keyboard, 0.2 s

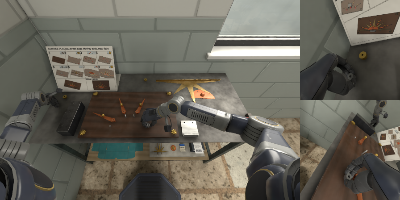R -6 647 311, -4 100 0, -99 -4 12, 8, tips 15 36 124, 24 60 125, 7 58 125, -10 43 56, -22 42 51. L -614 666 462, -3 100 3, 61 4 -79, 9, tips 16 -36 123, 23 -61 125, 6 -60 124, -10 -43 56, -22 -42 51. Base. Head 0 53. Camera 680, 0 80 60, 100 0 0

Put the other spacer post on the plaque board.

R> x8 thumb 0 -3 1 middle 0 1 1 L> r6 x9
